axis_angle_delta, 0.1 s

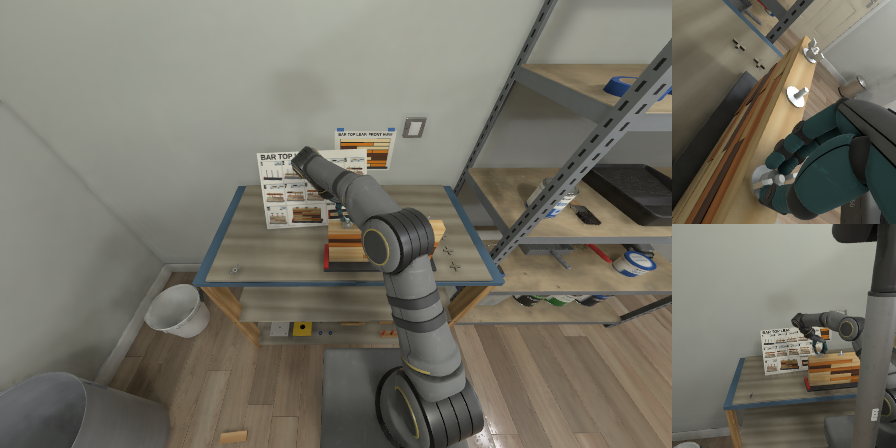R 501 123 225, 0 0 -100, -15 -99 0, 13, tips 9 25 104, 18 49 105, 4 54 105. Base. Head 0 47. Camera 20 159 713, 68 0 -73, 0 -100 0

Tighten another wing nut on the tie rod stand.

position: 0.0 0.1 0.5; rotation: -0.01 0.00 1.00 9.0; gripper: 1.8; thumb: 0.0 -0.3 0.0; index: 0.0 0.3 0.0; middle: 0.0 0.3 0.0
base: 0.0 0.0 0.0
